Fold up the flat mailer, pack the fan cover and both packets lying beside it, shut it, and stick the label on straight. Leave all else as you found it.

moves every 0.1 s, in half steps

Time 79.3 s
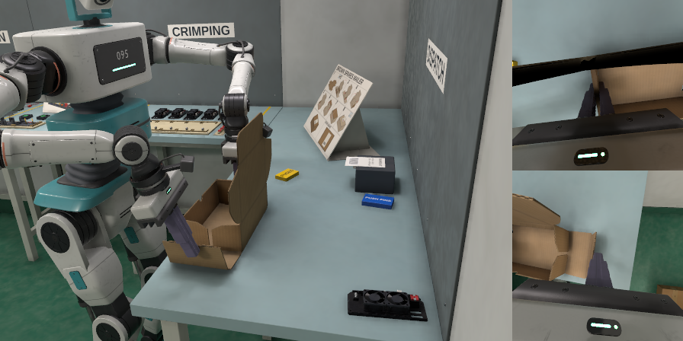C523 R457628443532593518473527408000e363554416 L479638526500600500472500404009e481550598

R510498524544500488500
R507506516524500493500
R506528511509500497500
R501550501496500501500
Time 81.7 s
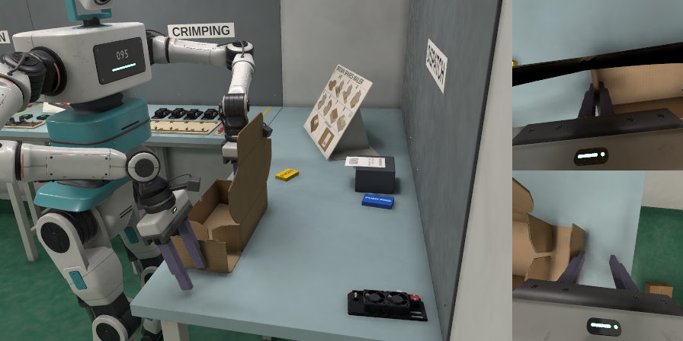C523 R456640440527596498471506404059e368559418 L479638526500600500472500404009e481550598

R506484514503498500500
R508468520513498496500
R511460528517500495500
R512460535517500495500
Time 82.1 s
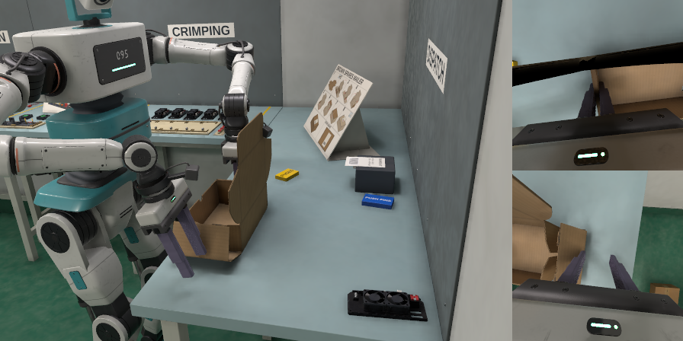C523 R457633443529596506471514405059e367557417 L479638526500600500472500404009e481550598

R514464543516498496500
R515472544516498496500
R512480538516500496500
R511484528511500497500
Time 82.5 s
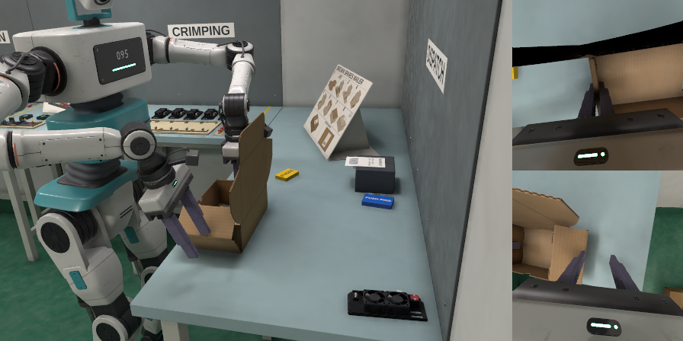C523 R459626450532593516472525407060e367556417 L479638526500600500472500404009e481550598

R510486530510500499500
R514488543510500499500
R518492553509500497500e521500502
R519498557506500497500e530506505
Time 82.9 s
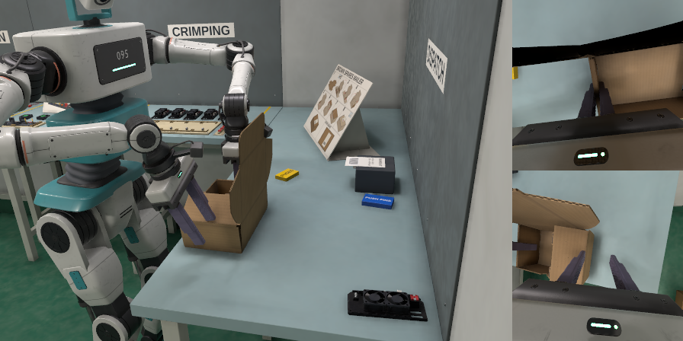C523 R462624460533592522473531409060e369556417 L479638526500600500472500404009e481550598

R519500557
R518498555497500503500
R518500555490498504500
R516510548483500505500
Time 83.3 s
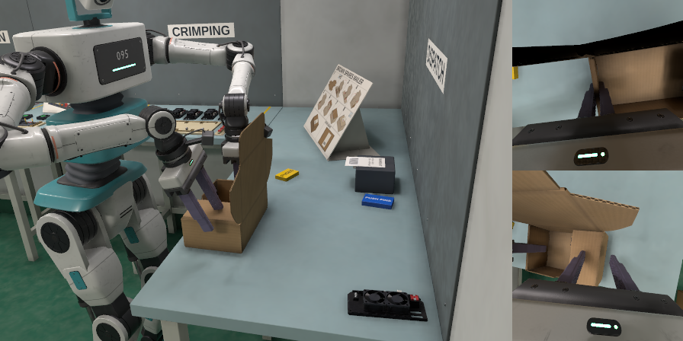C523 R465624472532593517473526408060e379559419 L479638526500600500472500404009e481550598

R512520533477500508500
R507530516472500508500
R501538501472500508500
R499538490476500507500
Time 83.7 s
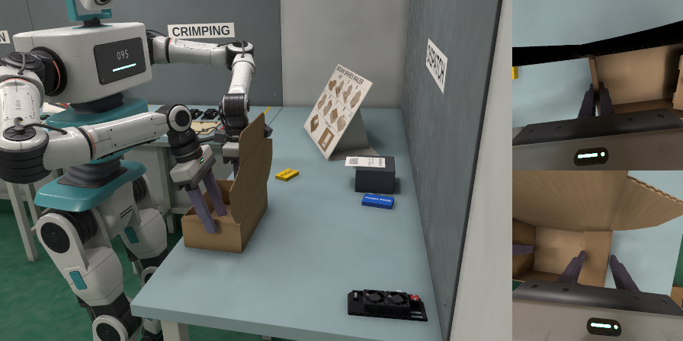C523 R466630475526596498472506404060e392563425 L479638526500600500472500404009e481550598

R497536483483500505500
R496532479491500503500
R495528480
R496522482
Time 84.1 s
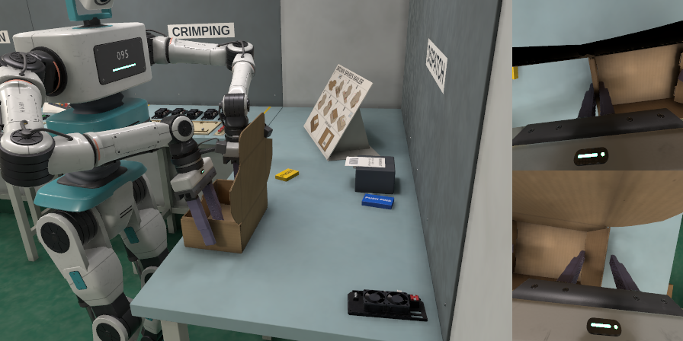C523 R465636471525597493472500404060e393565426 L479638526500600500472500404009e481550598

R497514486
hold
R500504497
hold
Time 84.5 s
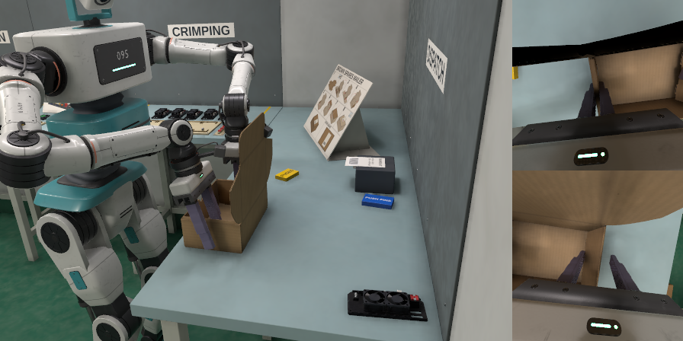C523 R465637470525597493472500404060e392565425 L479638526500600500472500404009e481550598

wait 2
R501502499500500500460
R501502499500500500460
R501502499499500501460
hold
R501502499500500500460
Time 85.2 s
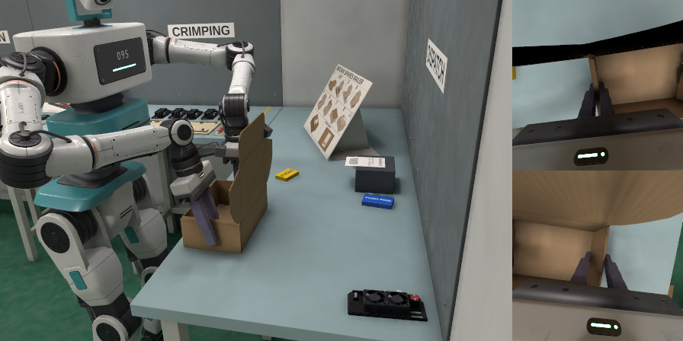C523 R465637471525597493472500404025e392565426 L479638525500600499472499404009e481550598

R500500492500500500467
L501518507
hold
hold
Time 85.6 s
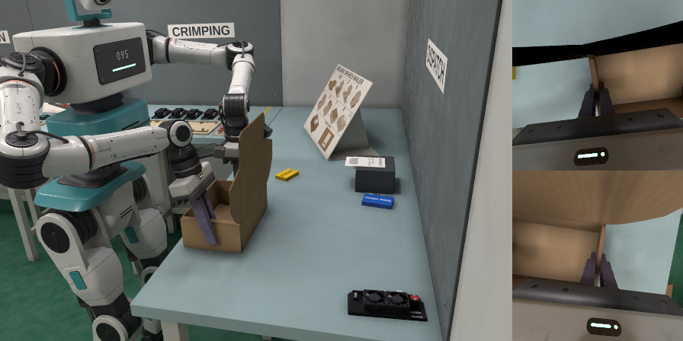C523 R464637469525597493472500404010e391565425 L479638525500600499472499404009e481550598

R503500506500500500500
R504504507
R504514504
R503520503
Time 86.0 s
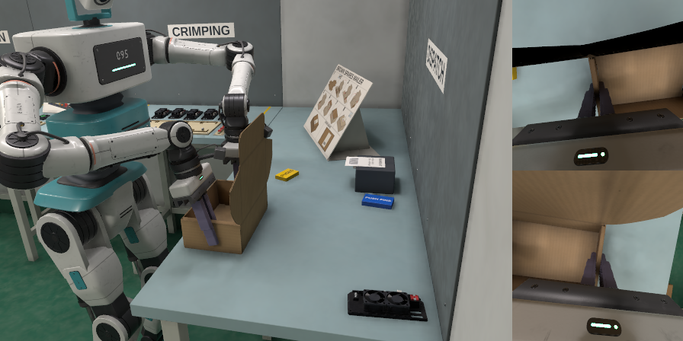C523 R465638469525597493472500404008e392565425 L479638525500600499472500404009e481550597

R500524500
R501530499
R500536497
R500538497
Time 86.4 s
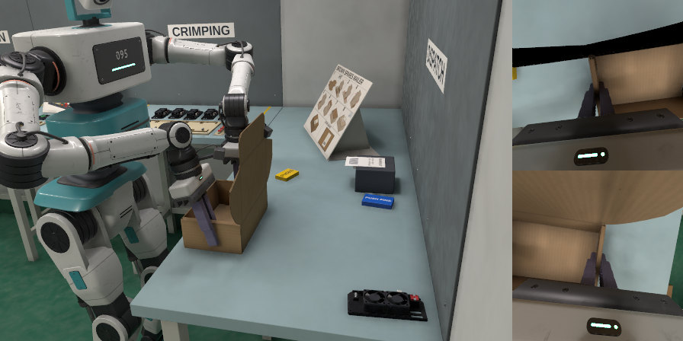C523 R465638469526596492472500404009e391566425 L479638525500600499472499404009e481550597

hold
hold
hold
hold
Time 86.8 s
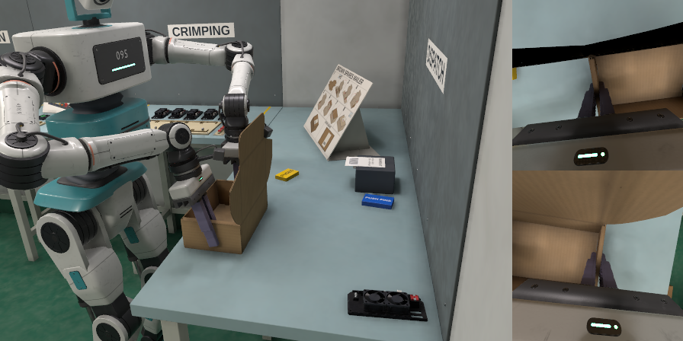C523 R465639469526596492472500404008e391566425 L479638525500600499472499404009e481550597

R497536494
R497540491
R497542491
R494542491
